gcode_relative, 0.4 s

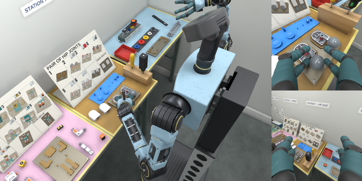R 327 -329 520, 84 45 -29, 49 -87 7, 112, tips 19 -66 131, 19 66 131, -19 66 131, -19 -66 131. L 421 33 61, 49 -63 -61, -77 -63 4, 31, tips 19 24 131, 19 -23 130, -19 -25 131, -19 27 131. Base. Camera -69 662 1155, 34 -52 -79, -84 -55 0

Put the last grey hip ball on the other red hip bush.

T2 G91 G1 X0.4 Y0.0 Z5.5 A-0.2 B0.5 C0.5 S32.3
T2 M100 (thumb) 0.0 5.7 2.0
T2 M100 (index) 0.0 -9.2 2.7
T2 M100 (middle) 0.0 -11.4 2.4
T2 M100 (ring) 0.0 9.3 2.7
